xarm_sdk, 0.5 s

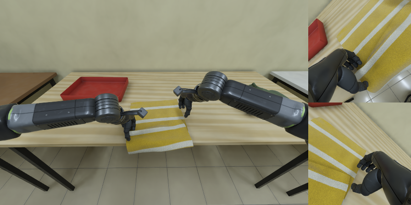R 590 -143 88, -1 5 -100, 99 14 0, 47, tips 15 16 125, 21 78 126, 4 79 126, -13 79 122, -27 81 109. L 503 106 30, -17 -4 -98, -98 10 17, 50, tips 15 -15 124, 21 -79 125, 4 -80 126, -13 -78 122, -28 -80 109. Base. Head 0 29. Camera 173 -1 470, 78 0 -62, 0 -100 0
right.set_servo_cartesian([590.1, -143.3, 87.6, -180.0, -2.8, 98.0])
right.set_gripper_position(418)
right.move_thumb(14.6, 16.1, 124.6)
right.move_index(20.9, 78.1, 125.8)
right.move_middle(3.8, 78.6, 125.6)
right.move_ring(-12.8, 78.6, 121.6)
right.move_little(-27.4, 80.7, 109.5)
left.set_servo_cartesian([503.3, 105.8, 30.1, 170.5, -3.1, -95.0])
left.set_gripper_position(438)
left.move_thumb(15.2, -15.2, 124.4)
left.move_index(21.1, -79.4, 125.2)
left.move_middle(4.0, -80.1, 125.7)
left.move_ring(-12.7, -77.6, 122.0)
left.move_little(-27.7, -79.9, 109.4)
base.move(0.0, 0.0, 0.0)
head.move(-0.1, 28.7)

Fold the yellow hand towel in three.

right.set_servo_cartesian([590.1, -143.1, 87.6, -180.0, -2.8, 98.0])
right.set_gripper_position(421)
right.move_thumb(14.8, 16.1, 124.6)
right.move_index(20.9, 78.3, 125.9)
right.move_middle(3.9, 78.3, 125.6)
right.move_ring(-12.7, 78.5, 121.6)
right.move_little(-27.9, 80.5, 109.4)
left.set_servo_cartesian([511.8, 105.5, 28.3, 173.2, -2.9, -94.7])
left.set_gripper_position(400)
left.move_thumb(15.0, -17.2, 124.2)
left.move_index(20.6, -77.2, 125.2)
left.move_middle(4.0, -77.8, 125.4)
left.move_ring(-12.7, -77.8, 122.0)
left.move_little(-27.7, -79.6, 109.4)
base.move(-0.1, 0.0, 0.0)
head.move(-0.1, 28.6)
